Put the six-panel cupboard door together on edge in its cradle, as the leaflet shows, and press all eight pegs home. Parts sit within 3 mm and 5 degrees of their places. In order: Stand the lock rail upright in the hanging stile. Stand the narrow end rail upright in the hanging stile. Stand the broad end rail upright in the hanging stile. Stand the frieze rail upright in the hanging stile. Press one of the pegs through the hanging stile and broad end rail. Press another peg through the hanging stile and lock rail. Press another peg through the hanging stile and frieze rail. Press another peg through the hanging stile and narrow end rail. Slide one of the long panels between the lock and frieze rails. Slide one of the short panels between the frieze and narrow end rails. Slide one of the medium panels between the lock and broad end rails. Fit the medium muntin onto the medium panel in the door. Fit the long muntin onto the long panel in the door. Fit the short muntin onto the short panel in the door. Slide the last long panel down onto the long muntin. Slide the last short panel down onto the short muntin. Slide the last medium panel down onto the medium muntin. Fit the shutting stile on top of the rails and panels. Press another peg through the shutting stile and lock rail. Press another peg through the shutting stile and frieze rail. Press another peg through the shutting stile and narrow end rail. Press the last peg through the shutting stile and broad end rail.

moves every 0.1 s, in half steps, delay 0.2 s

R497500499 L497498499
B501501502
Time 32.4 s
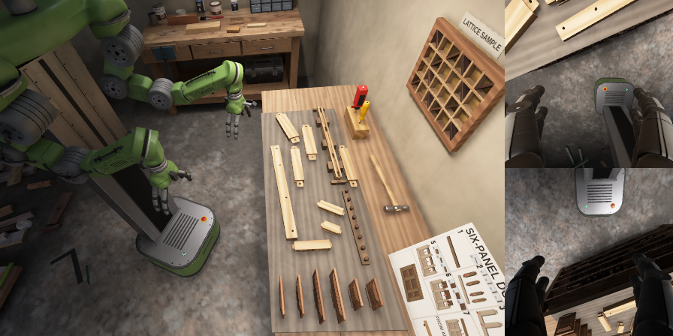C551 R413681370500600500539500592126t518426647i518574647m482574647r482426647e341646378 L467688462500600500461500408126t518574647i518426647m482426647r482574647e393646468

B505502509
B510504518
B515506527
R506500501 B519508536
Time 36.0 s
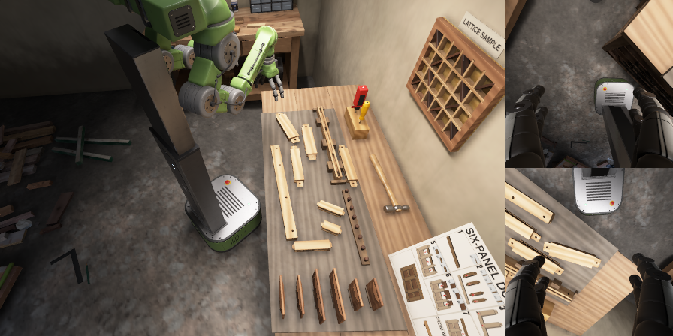C551 R503681512502600503439499579126t518428647i518572647m482572647r482428647e462647452 L444689603500600500564500423126t518574647i518426647m482426647r482574647e406646539

R511524491532546483500t500508500i500489500m500489500r500511500
R515530493535550485500t500506500i500489500m500489500r500511500
R519534493539550487500t500505500i500489500m500489500r500511500e459554443 Le500498500
R520536490539550490500t500505500i500489500m500489500r500511500
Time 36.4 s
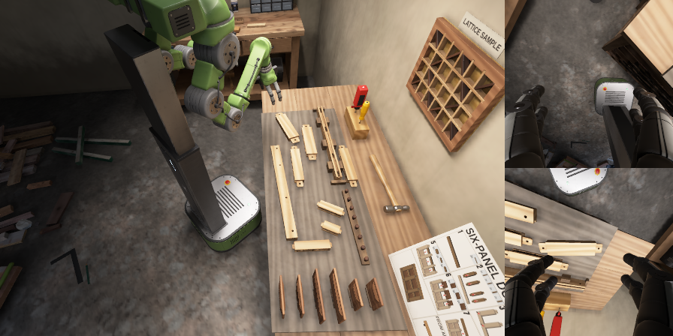C551 R505684512515597519460489591103t518440647i518559647m482559647r482441647e458664446 L444688602500600500564500423126t518574647i518426647m482426647r482574647e405646539

R520540490539550494500t500507500i500489500m500489500r500511500
R522542491541550498500t500508500i500496500m500496500r500504500
R525548491541552505500t500509500i500496500m500496500r500504500
R527550490536552513500t500509500i500497500m500497500r500503500
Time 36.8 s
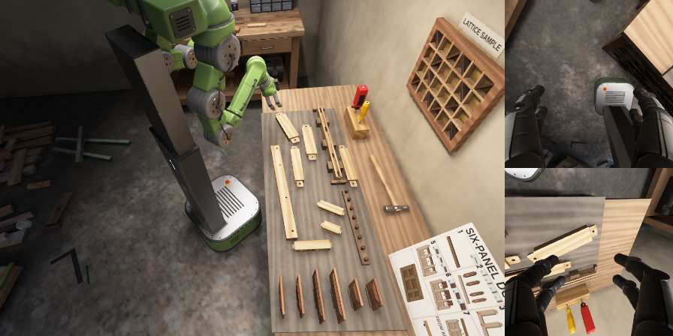C551 R511693511535586538499460591080t518449647i518544647m482544647r482456647e449674434 L444688602500600500564500423126t518574647i518426647m482426647r482574647e405646539

R531554490529552520500t500504500i500488499m500488499r500512499
R537558491521550527500t500498500i500499500m500499500r500501500
R538558493512548535500t500501500i500501500m500501500r500499500
R535554492502546541500
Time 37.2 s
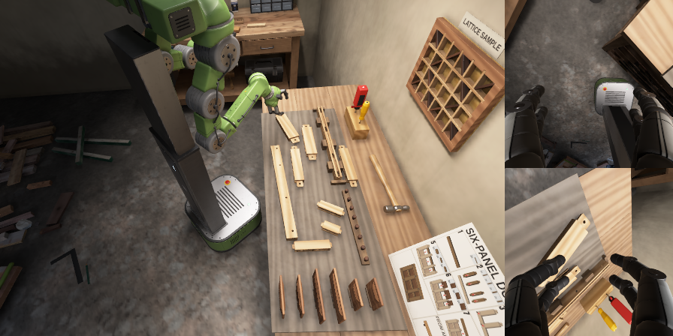C551 R518704510542580544538441572064t518457647i518538647m482538647r482462647e441674428 L444688602500600500564500423126t518574647i518426647m482426647r482574647e405646539

R532546494492544543500
R530538495482542547500
R523528500474538545500
R515522502469534541500
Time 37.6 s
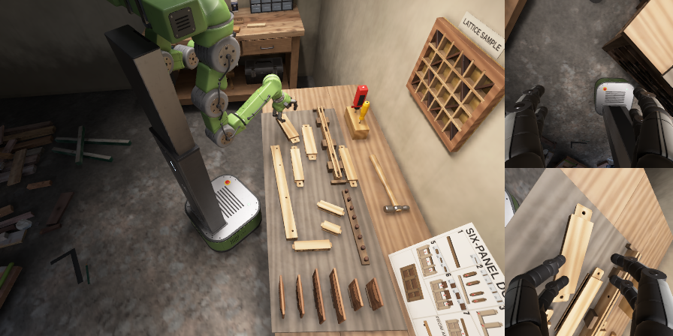C551 R525714509531589533571455554067t518458647i518541647m482541647r482459647e449678439 L444688602500600500564500423126t518574647i518426647m482426647r482574647e405646539

R503524505470530535500
R493526504475524528500
R491528501483514515500
R490526499493506507500
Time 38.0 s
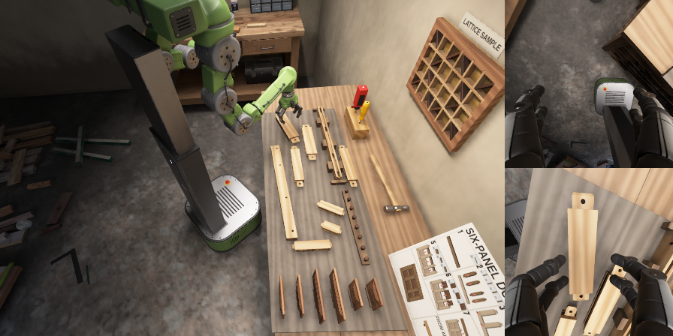C551 R528721509507599509592490537066t518458647i518541647m482541647r482459647e466678454 L444688603500600500564500423126t518574647i518426647m482426647r482574647e405646539

R493514500
hold
R499500498
hold
